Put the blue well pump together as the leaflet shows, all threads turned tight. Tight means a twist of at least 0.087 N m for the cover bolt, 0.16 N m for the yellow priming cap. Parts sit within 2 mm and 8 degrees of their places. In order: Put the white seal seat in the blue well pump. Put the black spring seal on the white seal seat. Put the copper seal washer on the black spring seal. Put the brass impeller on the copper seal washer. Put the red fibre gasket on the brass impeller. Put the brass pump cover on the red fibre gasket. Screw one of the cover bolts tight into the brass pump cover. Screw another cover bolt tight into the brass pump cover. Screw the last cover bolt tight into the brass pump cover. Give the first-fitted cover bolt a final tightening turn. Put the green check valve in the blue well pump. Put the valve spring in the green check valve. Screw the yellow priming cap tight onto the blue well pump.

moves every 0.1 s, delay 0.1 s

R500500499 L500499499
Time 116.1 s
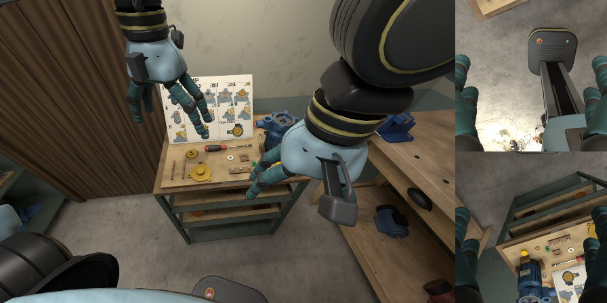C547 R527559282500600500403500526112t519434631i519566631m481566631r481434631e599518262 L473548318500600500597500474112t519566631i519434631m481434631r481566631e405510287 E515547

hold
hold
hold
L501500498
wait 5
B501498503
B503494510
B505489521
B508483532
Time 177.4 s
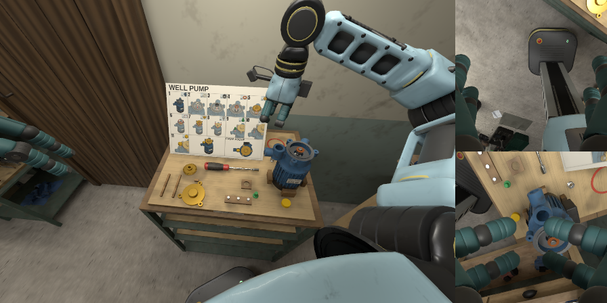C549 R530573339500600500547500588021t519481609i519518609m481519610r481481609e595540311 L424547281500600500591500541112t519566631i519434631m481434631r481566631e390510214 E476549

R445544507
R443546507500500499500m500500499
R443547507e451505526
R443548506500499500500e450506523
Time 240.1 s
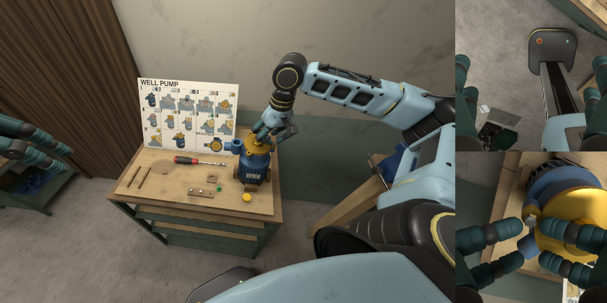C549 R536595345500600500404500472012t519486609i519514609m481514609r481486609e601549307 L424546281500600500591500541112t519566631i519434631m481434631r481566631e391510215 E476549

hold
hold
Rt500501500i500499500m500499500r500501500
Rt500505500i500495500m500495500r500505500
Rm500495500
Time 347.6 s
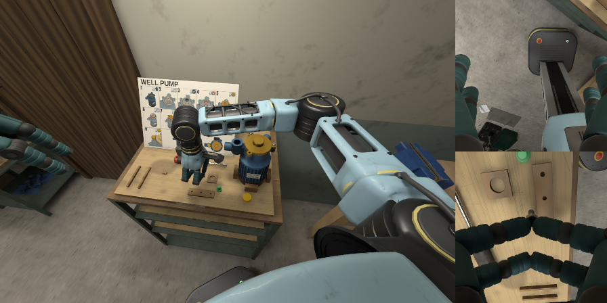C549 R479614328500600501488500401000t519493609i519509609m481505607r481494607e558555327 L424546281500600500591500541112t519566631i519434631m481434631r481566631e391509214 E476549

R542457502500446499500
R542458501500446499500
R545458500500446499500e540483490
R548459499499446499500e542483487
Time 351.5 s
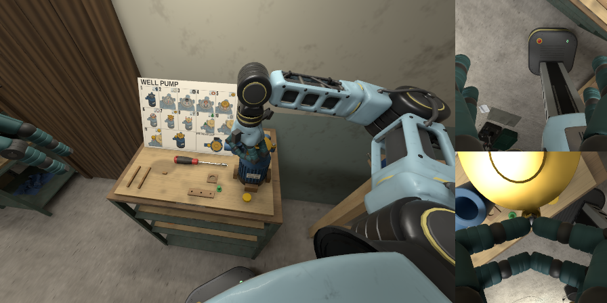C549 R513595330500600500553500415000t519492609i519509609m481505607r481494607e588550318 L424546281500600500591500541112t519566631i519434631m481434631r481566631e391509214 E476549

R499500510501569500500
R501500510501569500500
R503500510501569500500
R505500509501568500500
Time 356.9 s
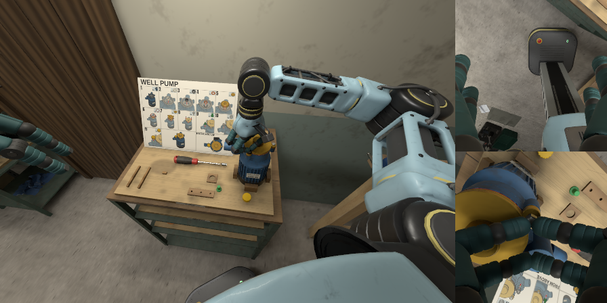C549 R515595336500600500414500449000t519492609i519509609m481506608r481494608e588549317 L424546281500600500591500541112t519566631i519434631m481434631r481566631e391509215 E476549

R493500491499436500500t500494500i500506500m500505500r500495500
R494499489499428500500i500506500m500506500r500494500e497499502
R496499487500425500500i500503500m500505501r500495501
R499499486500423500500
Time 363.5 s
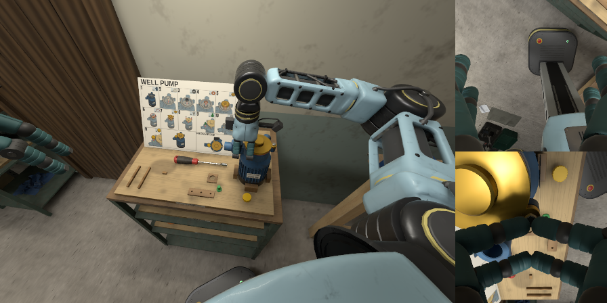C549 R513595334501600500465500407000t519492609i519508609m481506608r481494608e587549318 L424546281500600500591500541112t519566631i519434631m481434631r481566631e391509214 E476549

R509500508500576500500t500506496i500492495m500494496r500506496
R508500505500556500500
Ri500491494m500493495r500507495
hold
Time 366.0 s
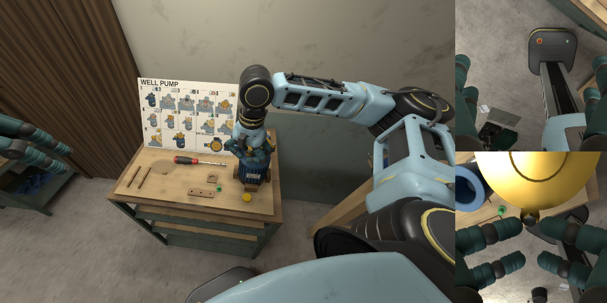C549 R515595328500600500586500448012t519486609i519514609m481513609r481487609e590550316 L424546281500600500591500541112t519566631i519434631m481434631r481566631e391509214 E476549

hold
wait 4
R500500498500498500500t500505500i500495500m500495501r500505501
R501500498500496500500
Rt500505499i500495499m500495500r500505500
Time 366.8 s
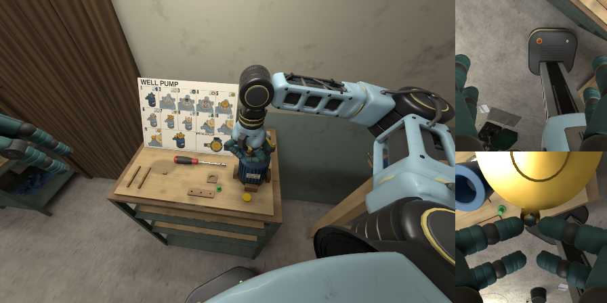C549 R515595328500600500586500449006t519489610i519511609m481510609r481490609e590550316 L424546281500600500591500541112t519566631i519434631m481434631r481566631e391509214 E476549

R500499499500501500500t500503500i500495500m500495500r500505500
R497499501500523500500t500500499i500495500m500495500r500505500
R495500504500546500500t500501499i500499499m500499499r500501499
R493500508501565500500t500503498i500497497m500497497r500503497
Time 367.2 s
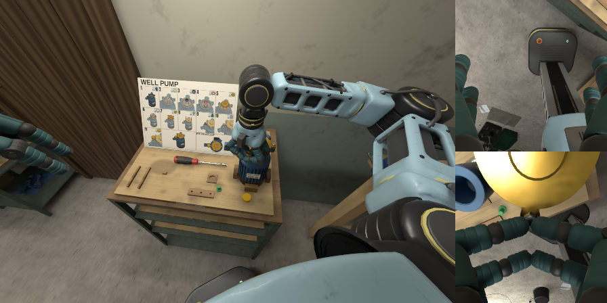C549 R514595328500600500576500435001t519490609i519508609m481507610r481493610e589550317 L424546281500600500591500541112t519566631i519434631m481434631r481566631e391509215 E476549

R494501510501574500500r500503496e493498504
R496500511500578500500t500504498m500496497r500504497e495497503
R499500512500579500500i500495497r500504497e496495502
R502500511500579500500t500504498m500496497
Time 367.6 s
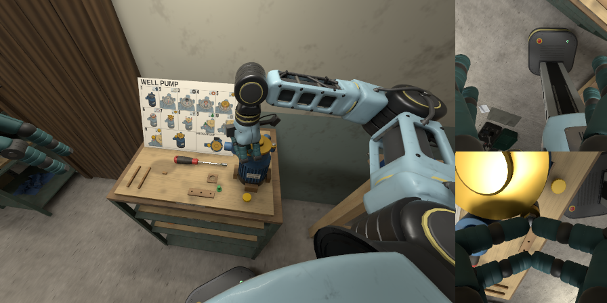C549 R512595332500600500506500400001t519491609i519508609m481506608r481494608e587549318 L424546281500600500591500541112t519566631i519434631m481434631r481566631e391509214 E476549

R504500511501579500500t500504497i500494496m500495496r500505496
R507500510501579500500
R508500508501575500500t500505497i500493496m500494496r500506496
R507500505501556500500
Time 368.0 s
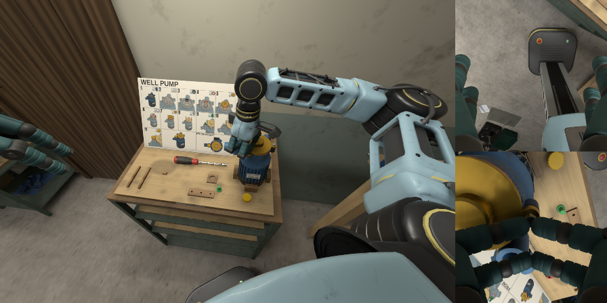C549 R513595335500600500437500422000t519491609i519508609m481506608r481494608e587549318 L424546281500600500591500541112t519566631i519434631m481434631r481566631e391509214 E476549

Rt500506496i500492494m500493495r500507495
hold
hold
hold
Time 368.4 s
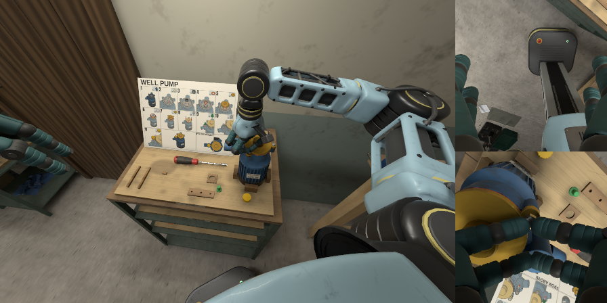C549 R515595336500600500412500452000t519491609i519508609m481506608r481495608e588550317 L424546281500600500591500541112t519566631i519434631m481434631r481566631e391509214 E476549

hold
R501500498500499500500t500505497i500493495m500494496r500506496
R500500498500494500500t500502499i500498499m500498499r500502499
R497500496500475500500t500499500i500501500m500501500r500499500
R495500493500453501500t500496500i500503500m500503500r500497500e495497502
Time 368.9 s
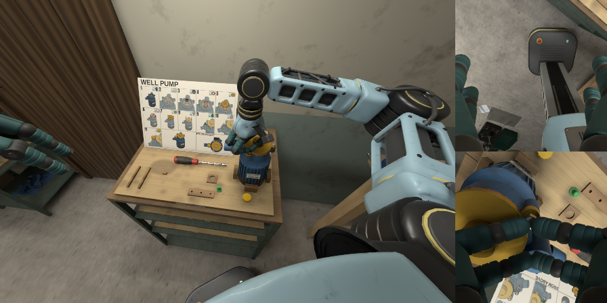C549 R515595336501600500416500446001t519491609i519508609m481506608r481494608e588550317 L424546281500600500591500541112t519566631i519434631m481434631r481566631e391509214 E476549

R493500490500436501500t500494500i500506500m500505499r500495499
R494500489500428501500i500505500
R496499488500425500500t500498500m500505500r500495500
R498499487500424500500m500503501
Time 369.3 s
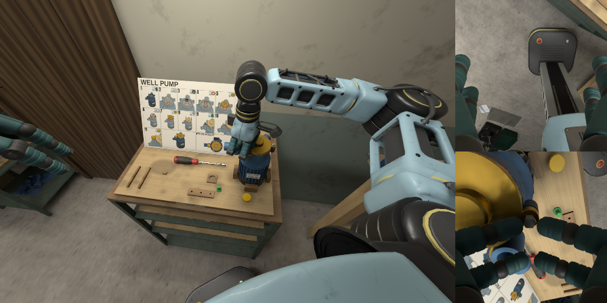C549 R513595333500600500472500404011t519486609i519513609m481511608r481489608e587550318 L424546281500600500591500541112t519566631i519434631m481434631r481566631e391509214 E476549

R501500487500423500500m500502501r500497501
R503500487500423500500e503501498
R506500488500423500500m500501501e507499496
R508499489500427500500
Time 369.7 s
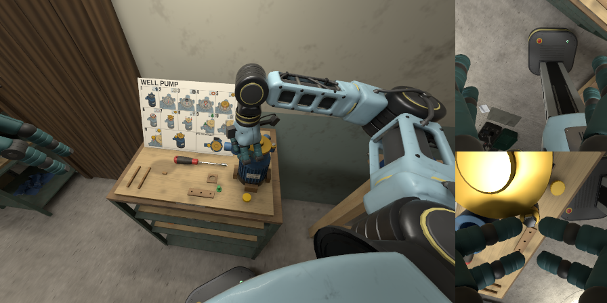C549 R513596329500600500552500414012t519486609i519514609m481513609r481486609e588550317 L424546281500600500591500541112t519566631i519434631m481434631r481566631e391509214 E476549

R506499492500446500500
R504499495500468500500
hold
hold
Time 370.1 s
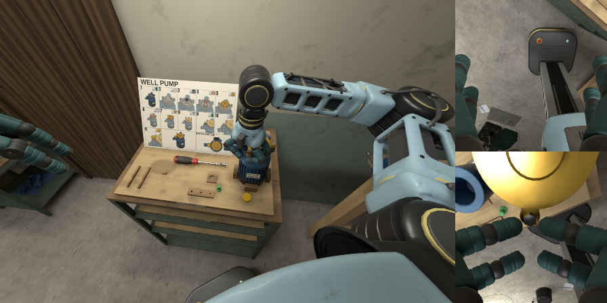C549 R515595328500600500585500447012t519486609i519514609m481514609r481486609e589550316 L424546281500600500591500541112t519566631i519434631m481434631r481566631e391509215 E476549

hold
hold
R501500499500498500500t500505500i500495500m500495500r500505500
R501500499500496500500
Rt500505500i500495500m500495500
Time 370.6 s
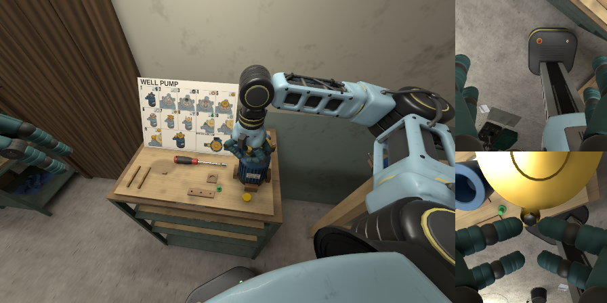C549 R515595328500600500586500449007t519488609i519512609m481512609r481488609e590550316 L424546281500600500591500541112t519566631i519434631m481434631r481566631e391509214 E476549

R500499499500502500500t500505500i500495500m500495500r500505500
R497499501500523500500t500499500i500500501m500495500
R495500504500546500500t500499500i500501500r500505501
R493501507500565500500t500503498i500497497m500498497r500502498e491497505
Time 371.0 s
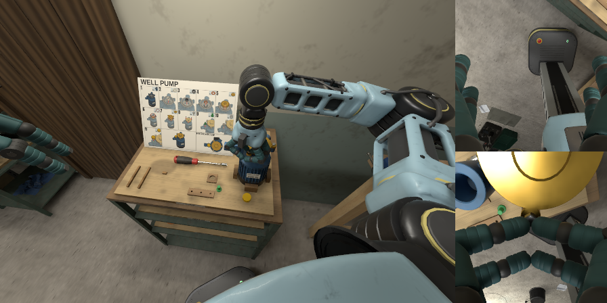C549 R514595328500600500581500441001t519491609i519508609m481506610r481493609e589550317 L424546281500600500591500541112t519566631i519434631m481434631r481566631e391509215 E476549

R494500510500574500500i500496497m500497496r500502497
R496500511500578500500r500502497
R499500512501579500500t500504498i500495498
R502500511501579500500i500494497m500496498r500503498
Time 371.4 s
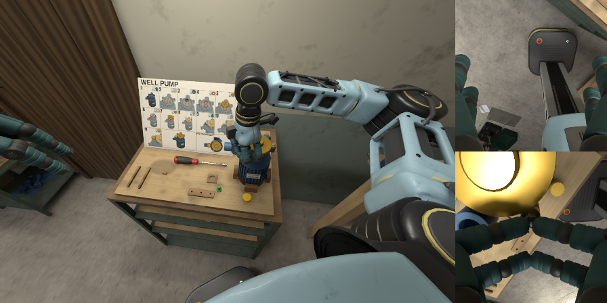C549 R513595331500600500527500404002t519491609i519509609m481506608r481493608e587550318 L424546281500600500591500541112t519566631i519434631m481434631r481566631e391509214 E476549

R504500511501579500500t500505497m500496497r500504497e502498499
R507500510500579500500i500493496m500495497
R509501508500575500500
R508501505500556500500t500506496i500492495m500494496r500505497
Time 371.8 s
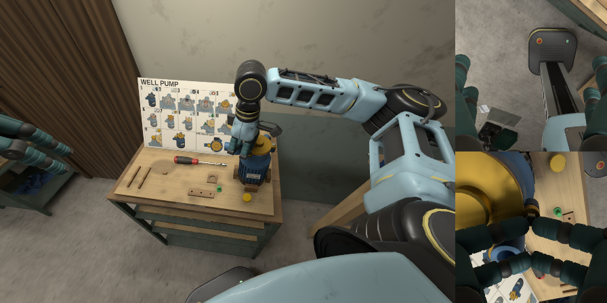C549 R513595335500600500437500422001t519491610i519508609m481505608r481494608e588549317 L424546281500600500591500541112t519566631i519434631m481434631r481566631e391509214 E476549

Rt500507495i500492494m500494495r500506496
R503500499
Ri500490493m500493494r500507494
hold
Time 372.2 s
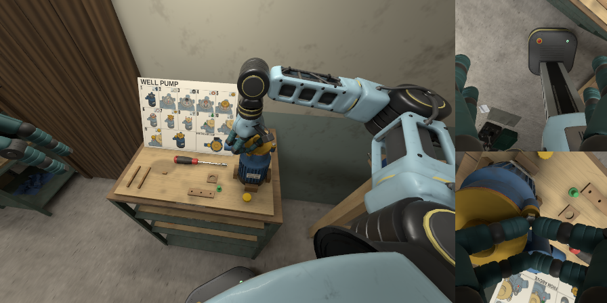C549 R515595336500600499412500452001t519491610i519509609m481505608r481494608e588549317 L424546281500600500591500541112t519566631i519434631m481434631r481566631e391509214 E476549

hold
R501499499500500500500
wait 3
R501500499500500500500
hold
hold
Rm500494495r500506495
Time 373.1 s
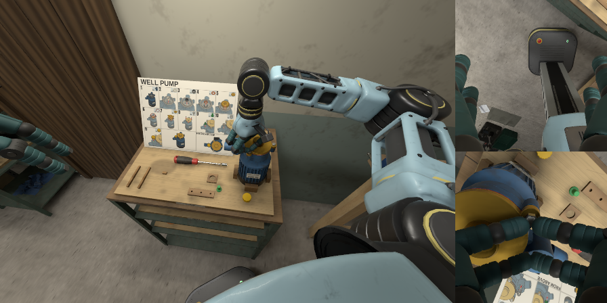C549 R515595336501600499412500453001t519491610i519509609m481505607r481494607e588549317 L424546281500600500591500541112t519566631i519434631m481434631r481566631e391509214 E476549

Ri500491494m500495495r500505496
R501500499501499500500t500503498i500495497m500499498r500501498
R500500498501497501500t500499500i500501500m500502500r500498500
R498500496501483501500t500497500i500503500m500504500r500495500
R496500494500461501500t500495500i500505500m500506500r500494500
R494500491500442500500t500494500i500506500m500508501r500494501
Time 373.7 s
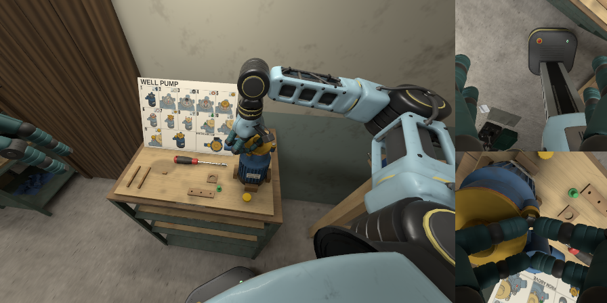C549 R514595336500600500420500440006t519488609i519511609m481509607r481490607e588549317 L424546281500600500591500541112t519566631i519434631m481434631r481566631e391509214 E476549

R493500489500430500500t500497500i500503500
R494500488500426500500r500497501e497501502
R497500487500424500500t500501500e498500501
R500499487500423500500r500499501e502498499
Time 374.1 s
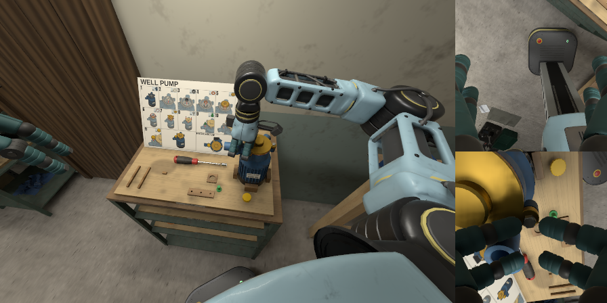C549 R512595333500600500484500401012t519485609i519514609m481515609r481485608e587550318 L424546281500600500591500541112t519566631i519434631m481434631r481566631e391509214 E476549

R503499487500423500500r500500501
R505499487500423500500m500500501
R507500489500423500500m500499501
R507500491500437500500m500499500r500501500
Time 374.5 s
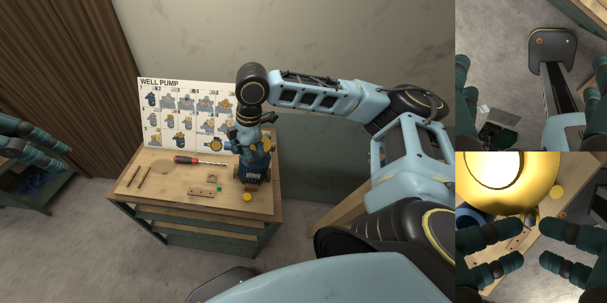C549 R514595329500600500562500422012t519486609i519514609m481515609r481485609e588550317 L424545281500600500591500541112t519566631i519434631m481434631r481566631e391509215 E476549

R505500495500460500500m500499500
hold
R501499498499493500500
hold
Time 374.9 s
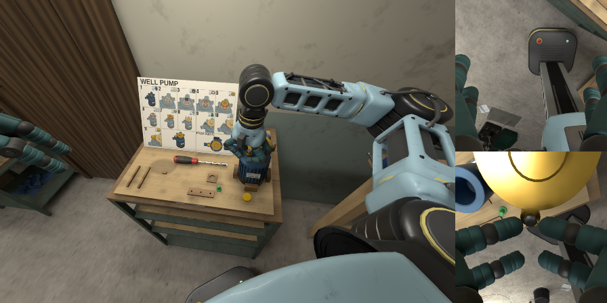C549 R515595328500600500585500447012t519486609i519514609m481514609r481486609e589550316 L424545281500600500591500541112t519566631i519434631m481434631r481566631e391509215 E476549

hold
hold
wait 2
R502500498501487500500t500505500i500495500m500495500r500505500
R504500498501476500500
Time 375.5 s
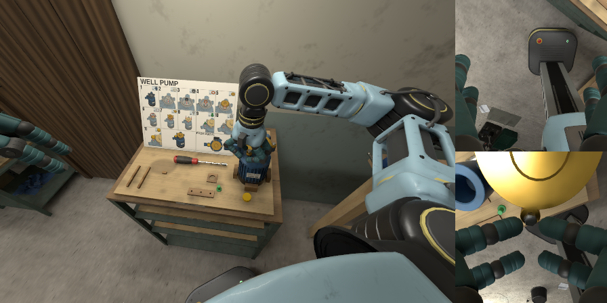C549 R515595328500600499586500448011t519486609i519514609m481514609r481486609e589550316 L424545281500600500591500541112t519566631i519434631m481434631r481566631e391509215 E476549

R504500498500476500500t500505500i500495500m500495500r500505500
R503500498500488500500t500505500i500495500m500495500r500505500e501498499
R498500500500515500500t500500499i500501500m500495500r500505500
R495500502500540500500t500501499i500499499m500499499r500501499
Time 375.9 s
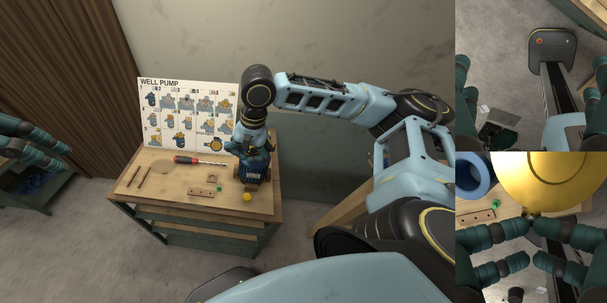C549 R515595327500600500594500466001t519492610i519509609m481508609r481492609e590551316 L424546281500600500591500541112t519566631i519434631m481434631r481566631e391509215 E476549

R493501505500558500500t500503497i500496497m500497497r500502497
R493500507500567500500e493497504
R494500509501571500500
R496500510501572500500t500504498r500502499
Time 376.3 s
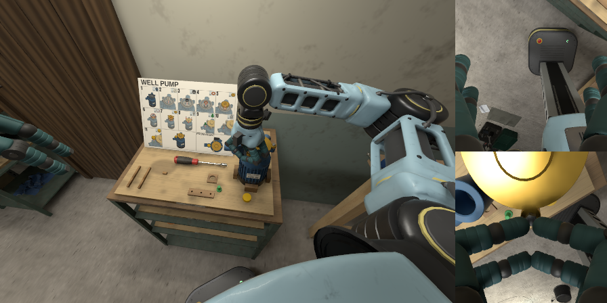C549 R513595329500600500560500420001t519491609i519509609m481506608r481493608e588550318 L424546281500600500591500541112t519566631i519434631m481434631r481566631e391510215 E476549

R498500510501572500500i500495497m500497498r500503498
R501500510500572501500t500505497i500494497r500504498
R503500510500572501500i500494496m500496497r500504497e502498499
R505500510501572501500
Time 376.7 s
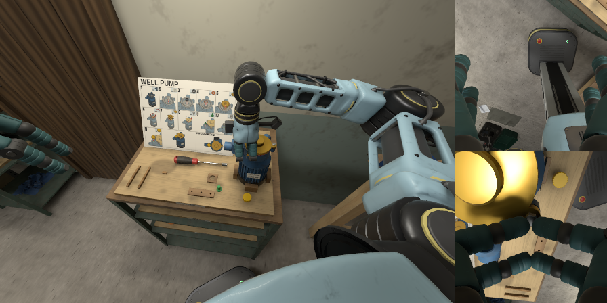C549 R512595333500600500486500401001t519491609i519509609m481506608r481494607e587550318 L424546281500600500591500541112t519566631i519434631m481434631r481566631e391509214 E476549

R507500508501572500500t500506496i500493495m500495496r500505497
R509500507501569500500
R507500504500551500500t500507495i500492494m500494495r500506496
hold
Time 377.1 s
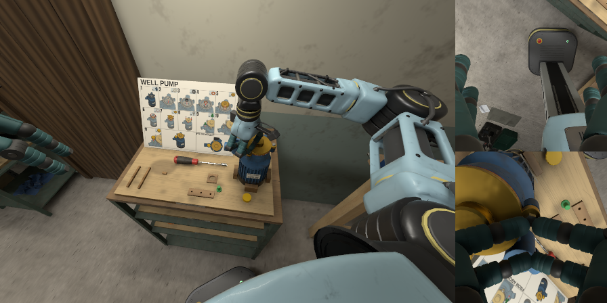C549 R514595336500600500422500437001t519492609i519508609m481506607r481494607e588550317 L424546281500600500591500541112t519566631i519434631m481434631r481566631e391509214 E476549

R502500499
hold
hold
hold
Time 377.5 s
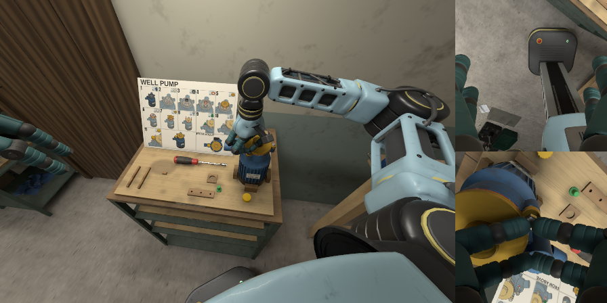C549 R515595336500600500412500452000t519492609i519508608m481506607r481495607e588550317 L424546281500600500591500541112t519566631i519434631m481434631r481566631e391509214 E476549

Rt500505497i500493496m500495497r500505497
R499500498500494500500t500502499i500498499m500498499r500502499
R497500496500474500500t500499500i500501500m500501500r500499500
R494500493500451500500t500496500i500504500m500503500r500497500e497498502
R493500490500433500500t500494500i500506500m500505500r500495500
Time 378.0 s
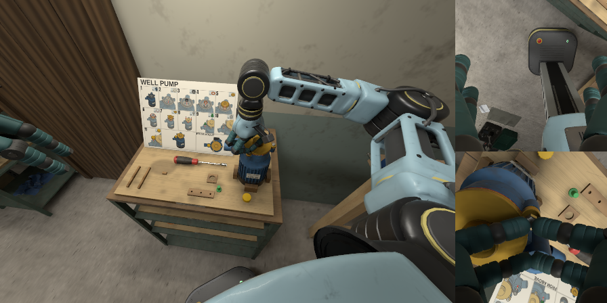C549 R514596336500600499419500441001t519491609i519509608m481507608r481493608e588550317 L424546281500600500591500541112t519566631i519434631m481434631r481566631e391509214 E476549

R494500488500424500500i500504500m500504499
R496500487500421500500m500504500r500496500
R499500486500420500500m500503501r500497501
R501499486500420501500r500497501e503500498
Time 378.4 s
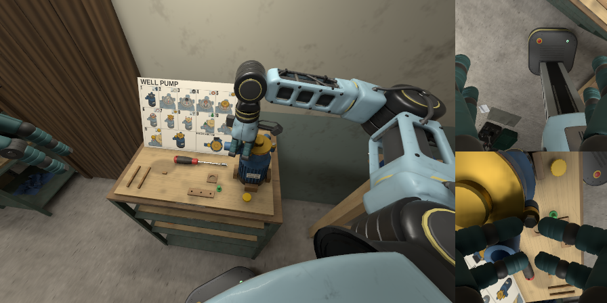C549 R513595333501600500475500403011t519486609i519513609m481511608r481489608e587550318 L424546281500600500591500541112t519566631i519434631m481434631r481566631e391509214 E476549

R504499487500420501500e504499497
R507499488500420500500m500501501e506499496
R508499490500424500500e509501495
R507500493500444500500
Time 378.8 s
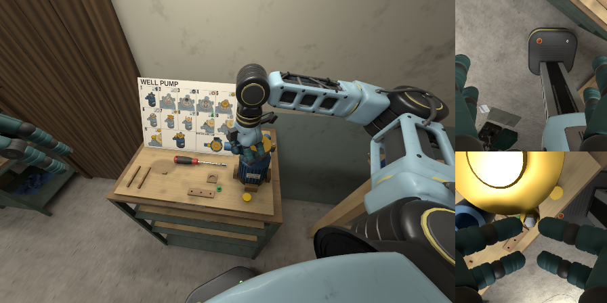C549 R514595329500600500566500425011t519486609i519513609m481513609r481486609e589550317 L424546281500600500591500541112t519566631i519434631m481434631r481566631e391509214 E476549

R505500496500467500500
hold
hold
hold
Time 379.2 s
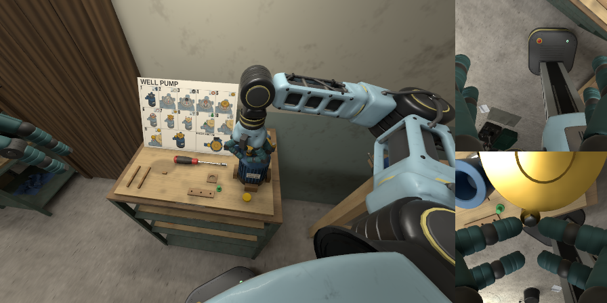C549 R515595328500600500589500455011t519486609i519513609m481513609r481486609e590550316 L424546281500600500591500541112t519566631i519434631m481434631r481566631e391509215 E476549

hold
R499499499500503500500t500505500i500496501m500495500r500504501
R499499499500506500500
R499499499500506500500t500505500i500495500m500495500r500505500
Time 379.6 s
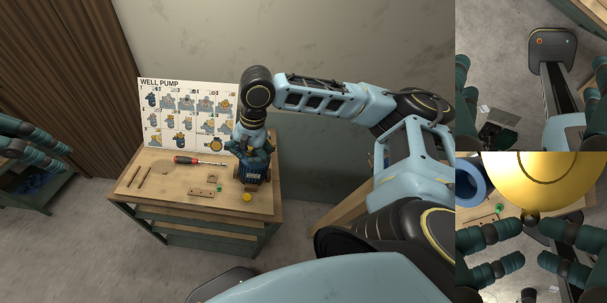C549 R515595328500600500589500455007t519488609i519512609m481511609r481488609e590550316 L424546281500600500591500541112t519566631i519434631m481434631r481566631e391509215 E476549

R499500499500508500500t500505500i500495500m500495500r500505500
R497500501500525500500t500501500i500495500m500495500r500505500
R495500504500547500500t500501499i500499499m500499499r500501499
R494501507500565500500t500503497i500496496m500497497r500503497
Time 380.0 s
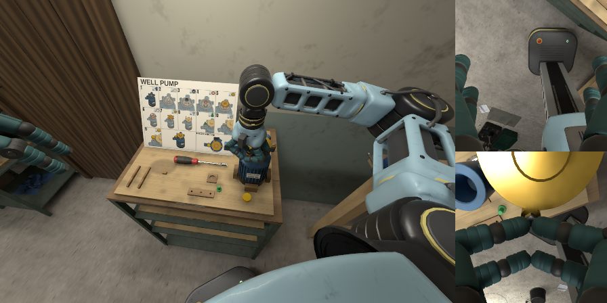C549 R514595328500600500581500441001t519491610i519508610m481506610r481493610e589550317 L424546281500600500591500541112t519566631i519434631m481434631r481566631e391509215 E476549

R494501510500574500500i500497497e494499504
R496500511500577500500t500504498i500496498e495496503
R499500512500579500500i500495497m500496498r500504498
R502500512501579500500t500504498
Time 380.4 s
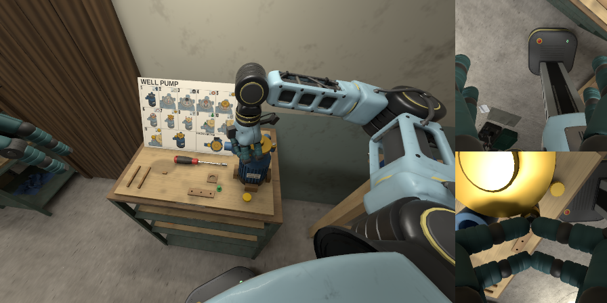C549 R513595331500600500517500401000t519491609i519508609m481506608r481493608e587550318 L424546281500600500591500541112t519566631i519434631m481434631r481566631e391509214 E476549

R504500511501579500500t500505497i500494496m500496497r500505497
R507500510501579500500
R509500508501575500500t500505496i500492495m500494496r500506496e505498497
R507500504500555500500
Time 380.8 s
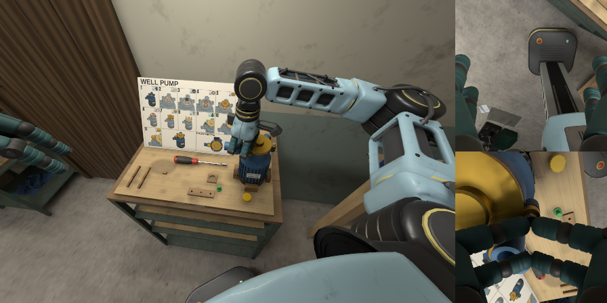C549 R513595335500600500437500423000t519492609i519508609m481506608r481494608e587550317 L424546281500600500591500541112t519566631i519434631m481434631r481566631e391509214 E476549

R505500501500533500500t500506496i500491494m500493495r500506495
hold
Rt500507495i500490493m500493494r500507494
R501500498
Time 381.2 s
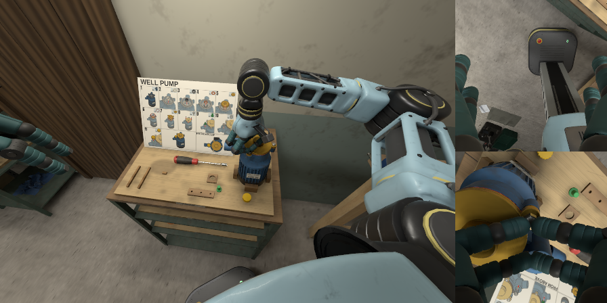C549 R515595336500600499412500452000t519492609i519508609m481505608r481494608e588549317 L424546281500600500591500541112t519566631i519434631m481434631r481566631e391509214 E476549

hold
R500499499500500500500
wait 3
R500500498501498500500i500492494m500494495r500506495
R500500497501493500500t500503498i500496498m500497498r500503498
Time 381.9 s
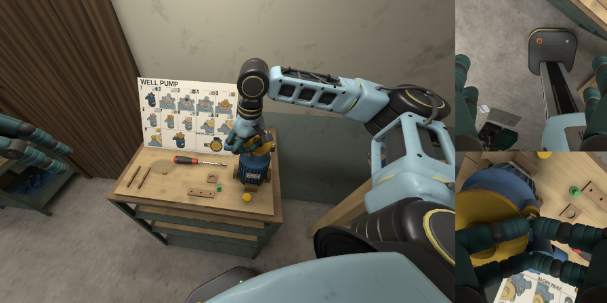C549 R515595336500600499412500453000t519492609i519508609m481505608r481494608e588549317 L424546281500600500591500541112t519566631i519434631m481434631r481566631e391509214 E476549

R497500495501474501500t500499500i500501500m500501500r500499500
R495500493500453500500t500497500i500503500m500504500r500496500
R494500490500436500500t500495500i500505500m500506500r500494500
R494500489500427500500t500494500i500505500m500507500r500494500e497500502
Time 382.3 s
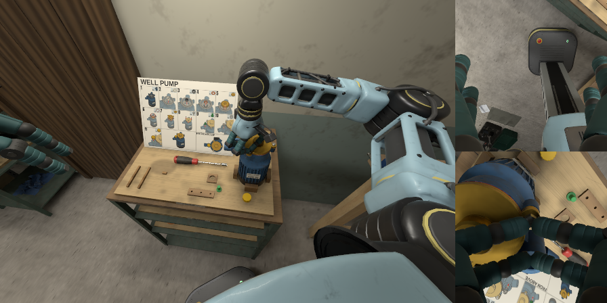C549 R514595335500600500430500429004t519490609i519510609m481508608r481492608e587550318 L424546281500600500591500541112t519566631i519434631m481434631r481566631e391509214 E476549

R496500488500424500500t500497500r500495501
R498500487500423500500m500503501r500498501
R501500486500423500500
R503500487500423500500
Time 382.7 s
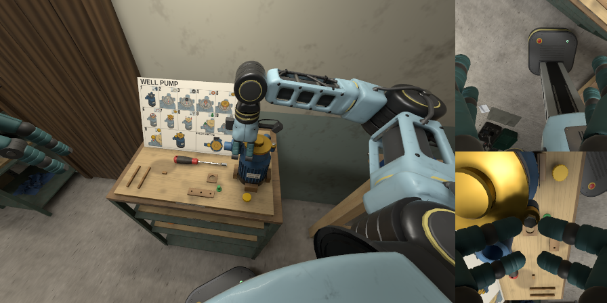C549 R513595332500600500503500400012t519486609i519514609m481514608r481486609e587550318 L424546281500600500591500541112t519566631i519434631m481434631r481566631e391509214 E476549

R506499488499423500500e507499496
R507499490499427500500
R506499493500446500500
Rr500499500
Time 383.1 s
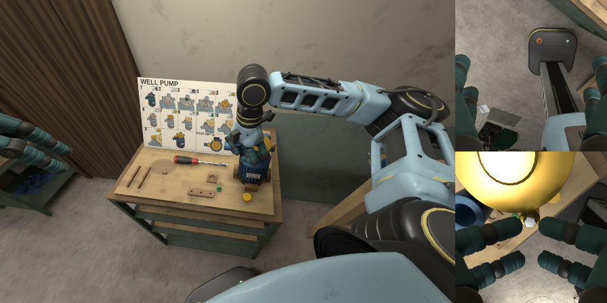C549 R514595328500600500574500433012t519486609i519514609m481514609r481487609e589550317 L424546281500600500591500541112t519566631i519434631m481434631r481566631e391509215 E476549

hold
R501500498
hold
hold
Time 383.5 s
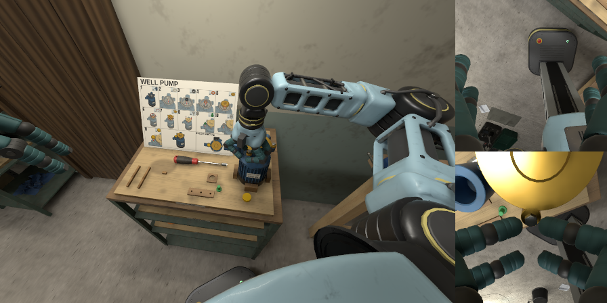C549 R515595328500600500585500448012t519486609i519514609m481514609r481486609e590550316 L424546281500600500591500541112t519566631i519434631m481434631r481566631e391509214 E476549

R501499499500497500500t500505500i500495500m500495500r500505500
R501499499500495500500
Rt500505500i500495500m500495500r500505500
R500500499500501500500t500505500i500495500m500495500r500505500
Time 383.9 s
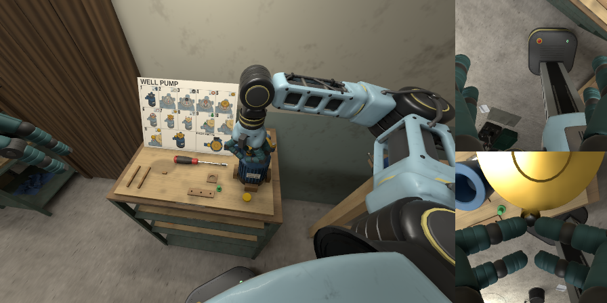C549 R515595328500600500587500451003t519490609i519509609m481509609r481490609e590550316 L424546281500600500591500541112t519566631i519434631m481434631r481566631e391509215 E476549

R497500501500523500500t500503500i500495500m500495500r500505500
R495500504500546500500t500501500i500499500m500499500r500501500
R494501507500565500500t500503497i500496496m500498497r500502497
R494501509500575500500r500503497e494498504
